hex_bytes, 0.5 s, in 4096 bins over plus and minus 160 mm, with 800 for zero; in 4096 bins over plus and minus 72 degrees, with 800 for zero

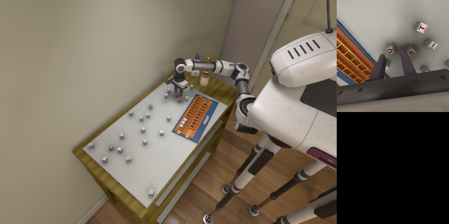R 74 879 911, 0 100 0, -67 0 74, 33. Base. Camera 967, 1 76 65, 100 -1 0

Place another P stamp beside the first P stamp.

46DE34833800806990B22800800800
